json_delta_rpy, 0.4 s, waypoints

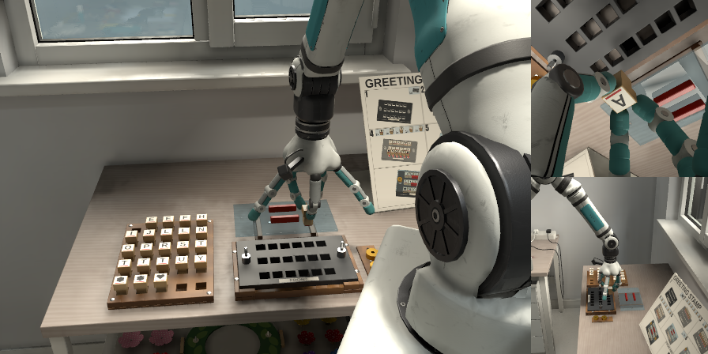R 354 -408 841, 0 0 -100, 48 -88 0, 23, tips 0 -19 147, 107 -35 135, 11 16 147, -11 16 147, -106 -34 135. Base. Camera 100 367 1350, 35 -80 -48, -92 -40 -1

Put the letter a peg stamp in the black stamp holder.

{"arm": {"position": {"x": -26.7, "y": -6.7, "z": -34.2}, "rotation": {"roll": 0.0, "pitch": -0.1, "yaw": -0.1}, "grip": 0.05, "thumb": {"thumb_x": 0.0, "thumb_y": 2.4, "thumb_z": -1.7}, "index": {"index_x": -0.7, "index_y": 0.2, "index_z": -0.6}, "middle": {"middle_x": -1.0, "middle_y": -1.5, "middle_z": -1.2}, "ring": {"ring_x": 1.3, "ring_y": -2.6, "ring_z": -0.6}, "little": {"little_x": -0.3, "little_y": -0.4, "little_z": -0.6}}, "base": {"forward": 0.1, "left": 0.0, "turn_left": 0.0}}
